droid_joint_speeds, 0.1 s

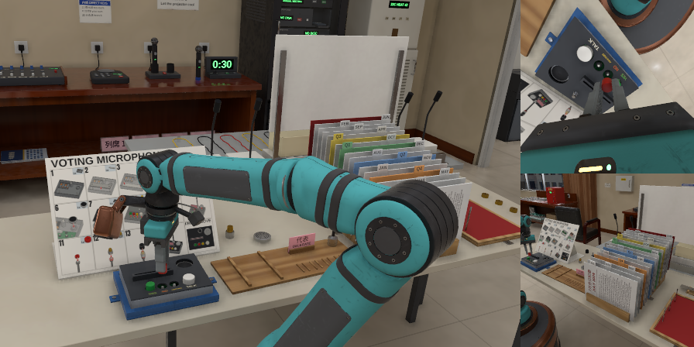R joints -44 -33 136 0 77 -33, 248 182 103, 0 -1 -100, -98 21 0, 18. Base. Camera -781 103 737, 92 -12 -37, -10 -99 7

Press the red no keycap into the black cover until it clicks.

[-0.01, 0.03, 0.09, 0.00, -0.12, 0.01, 0.90, 0.000, 0.000, 0.00]
